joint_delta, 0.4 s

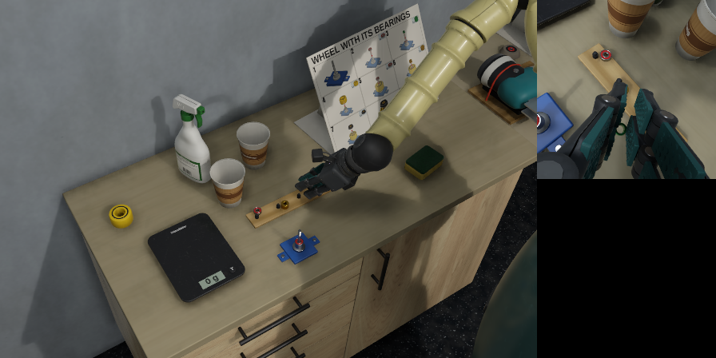R joints 129 35 42 130 55 49 96, 689 -99 115, 61 12 -79, 20 -98 1, 12. Torso joints 634. Base. Camera 188 761 1252, 39 -54 -75, -81 -58 0

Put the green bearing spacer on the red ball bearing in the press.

R488428555506522524545495 B500500500
